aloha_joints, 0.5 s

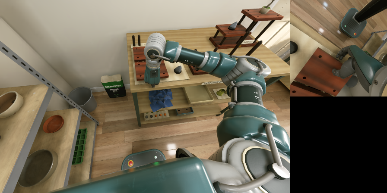R joints 75 47 -75 114 -104 96 69, 508 -142 866, 69 -5 -73, -72 5 -69, 43, tips 16 18 124, 24 76 125, 7 76 125, -10 40 66, -21 39 60. Torso joints 597. Base. Camera 121 -17 1303, 51 -11 -85, -20 -98 0
[1.309, 0.819, -1.301, 1.997, -1.813, 1.677, 1.200, 0.44, 0.016, 0.018, 0.124, 0.024, 0.076, 0.125, 0.007, 0.076, 0.125, -0.010, 0.040, 0.066, -0.021, 0.039, 0.060, 0.597, 0.000, 0.000, 0.000]

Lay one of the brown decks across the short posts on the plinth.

[1.308, 0.800, -1.305, 1.937, -1.847, 1.651, 1.157, 0.44, 0.016, 0.018, 0.124, 0.024, 0.076, 0.125, 0.007, 0.076, 0.125, -0.010, 0.040, 0.066, -0.021, 0.039, 0.060, 0.597, 0.000, 0.000, 0.000]
